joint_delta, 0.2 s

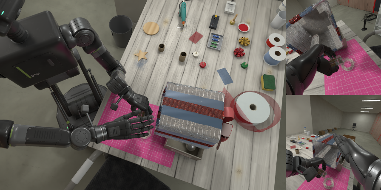R joints 116 -4 -121 73 -150 -21 -58, 455 267 322, -31 59 -75, 52 76 39, 21, tips 56 104 75, 27 144 97, 4 136 116, -16 136 106, -40 121 87. L joints 12 16 2 135 -8 -106 51, 418 324 148, 27 -9 -96, -63 -77 -10, 29, tips 15 -24 124, 23 -68 125, 6 -69 125, -10 -43 56, -22 -42 51. Torso joints 272. Camera 668 217 1107, -33 16 -93, 44 90 -1

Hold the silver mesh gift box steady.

R498494499493501499502498t500500500i500500500m500496502r500500499l500500500 L500500500500500500500485t503472491i498516496m499513495r500501500l500500500
